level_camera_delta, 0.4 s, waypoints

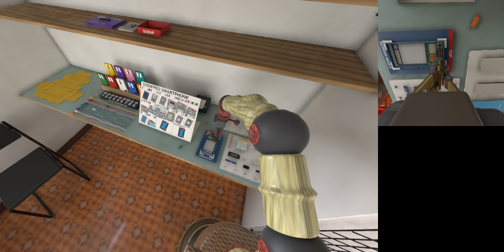R 192 763 519, 0 100 1, 38 0 93, 0. Camera 1613, 0 79 61, 100 0 0

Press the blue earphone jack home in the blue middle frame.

R501506496486500506501
